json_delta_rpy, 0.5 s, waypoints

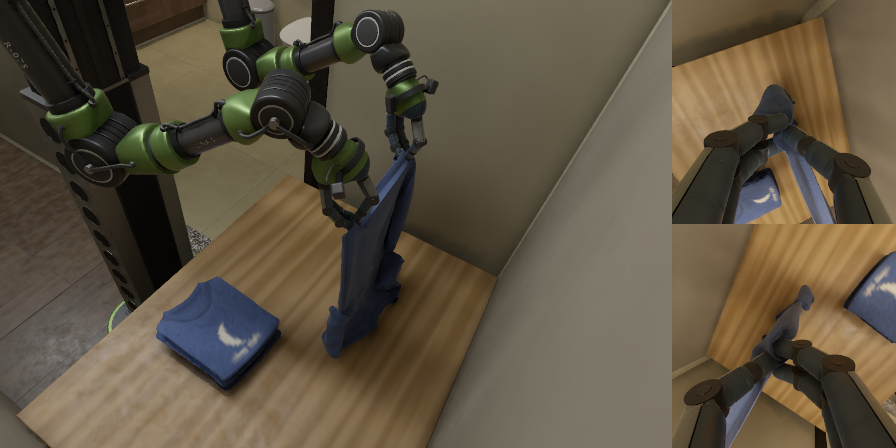R 594 -33 366, 25 0 -97, -80 -56 -21, 0, tips 0 -13 143, 12 -2 145, -12 -4 143. L 600 195 375, 25 0 -97, 88 -42 22, 0, tips 0 7 145, 12 -5 147, -12 -4 146. Base. Camera 800 -507 903, -30 61 -73, 85 52 9

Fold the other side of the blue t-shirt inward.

{"right": {"position": {"x": 39.6, "y": 0.1, "z": 68.8}, "rotation": {"roll": 0.2, "pitch": -1.3, "yaw": -1.9}, "thumb": {"thumb_x": 0.0, "thumb_y": 13.7, "thumb_z": -6.0}, "index": {"index_x": 0.0, "index_y": -12.8, "index_z": -6.8}, "middle": {"middle_x": 0.0, "middle_y": -6.0, "middle_z": -3.4}}, "left": {"position": {"x": 35.5, "y": 0.6, "z": 66.5}, "rotation": {"roll": -0.2, "pitch": -1.5, "yaw": 1.5}, "thumb": {"thumb_x": 0.0, "thumb_y": -20.1, "thumb_z": -10.9}, "index": {"index_x": 0.0, "index_y": 15.7, "index_z": -8.1}, "middle": {"middle_x": 0.0, "middle_y": 14.1, "middle_z": -7.1}}, "base": {"forward": -0.1, "left": 0.0, "turn_left": 0.0}}
